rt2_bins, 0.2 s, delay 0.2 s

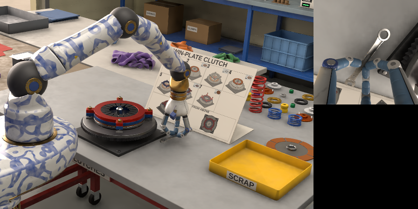R 611 -118 27, 0 1 -100, 0 100 1, 8, tips 0 -19 133, 7 5 133, -7 4 133. Base. Camera -721 -1141 822, 71 60 -37, 66 -75 6

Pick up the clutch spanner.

0 128 128 139 128 128 128 255 128 128 128 128 128 128 128 128 128 128 128 128
